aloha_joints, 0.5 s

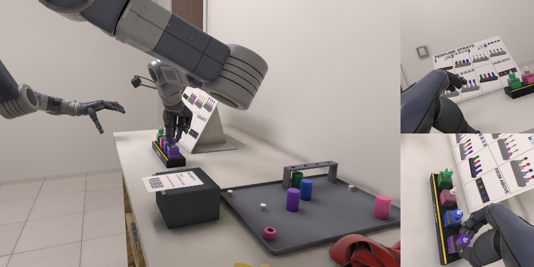R joints 56 61 -99 106 36 -68 53, 475 -162 925, -9 3 -100, 99 8 -9, 14, tips 15 32 124, 24 60 125, 6 61 125, -10 43 56, -22 42 51. L joints 16 43 25 35 65 -91 -84, 604 198 929, 16 -73 -66, -57 48 -66, 96, tips 15 12 123, 21 -106 124, 4 -106 125, -13 -107 122, -28 -104 102. Torso joints 655. Base. Camera -263 -584 1149, 89 39 -24, 41 -91 1
[0.283, 0.748, 0.440, 0.611, 1.131, -1.582, -1.471, 1.00, 0.015, 0.012, 0.123, 0.021, -0.106, 0.124, 0.004, -0.106, 0.125, -0.013, -0.107, 0.122, -0.028, -0.104, 0.102, 0.981, 1.058, -1.730, 1.854, 0.622, -1.185, 0.931, 0.15, 0.015, 0.032, 0.124, 0.024, 0.060, 0.125, 0.006, 0.061, 0.125, -0.010, 0.043, 0.056, -0.022, 0.042, 0.051, 0.655, 0.000, 0.000, 0.000]

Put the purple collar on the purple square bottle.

[0.282, 0.747, 0.440, 0.613, 1.131, -1.582, -1.471, 1.00, 0.015, 0.012, 0.123, 0.021, -0.106, 0.124, 0.004, -0.106, 0.125, -0.013, -0.107, 0.122, -0.028, -0.104, 0.102, 0.607, 0.882, -1.482, 1.706, 0.339, -1.868, 1.811, 0.00, 0.017, 0.046, 0.119, 0.022, 0.052, 0.123, 0.006, 0.054, 0.123, -0.010, 0.043, 0.057, -0.021, 0.042, 0.051, 0.655, 0.000, 0.000, 0.000]
